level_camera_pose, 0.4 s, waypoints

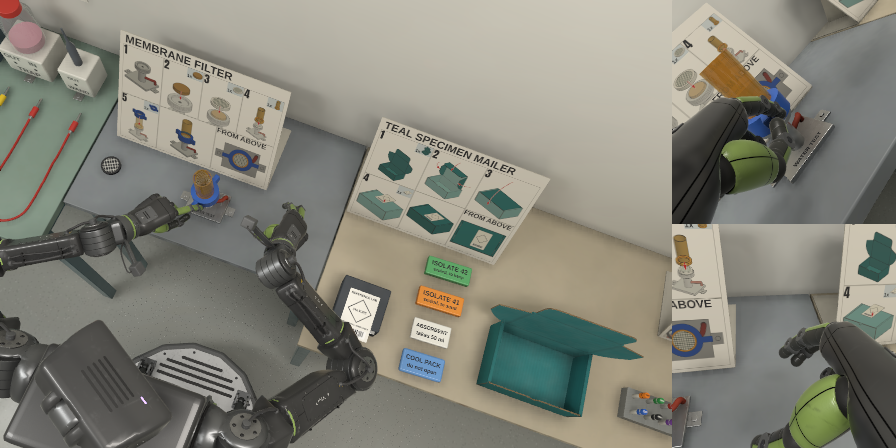R 16 1290 438, -37 86 36, 71 1 70, 80, tips 15 -1 124, 24 95 126, 6 94 125, -10 40 66, -21 39 60. L -217 1394 468, 29 93 24, -72 37 -59, 0, tips 33 -78 94, 30 -111 121, 6 -40 64, -10 -37 59, -22 -37 55. Base. Camera 1453, 12 94 32, 99 -13 0
R504823359463586536571501570080t500500500i500500500m500500500r500500500l500500500 L446848367529593524428537441000t500500500i500500500m500500500r500500500l500500500 B500500500

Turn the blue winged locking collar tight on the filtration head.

R504823360463586535571501570080 L437849381531593520422537450000i499501501r500500501
